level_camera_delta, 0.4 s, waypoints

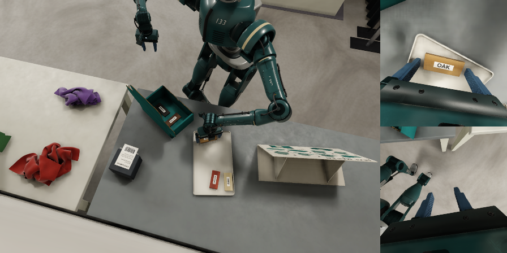R -235 1106 986, 0 100 0, -100 0 9, 50. L 80 1269 521, -1 100 1, 97 1 25, 108. Base. Camera 1289, -1 91 42, 100 1 0

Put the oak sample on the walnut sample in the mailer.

R500500500 L500502500500500500500 B500500500
